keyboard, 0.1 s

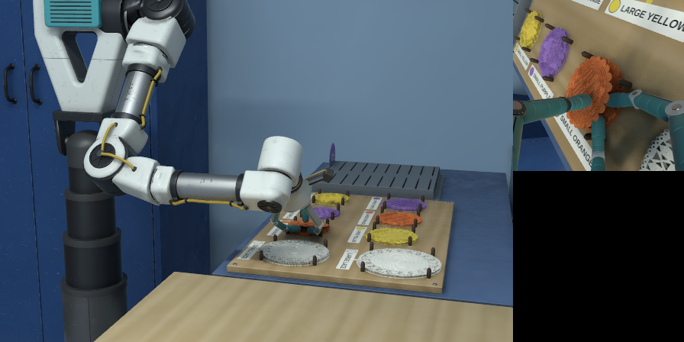R 107 484 1606, 21 66 72, -19 75 -64, 18, tips 0 -16 199, 14 8 199, -14 7 199. Base. Camera 1300, 0 22 98, 100 0 0

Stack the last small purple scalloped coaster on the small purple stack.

> a1 s4
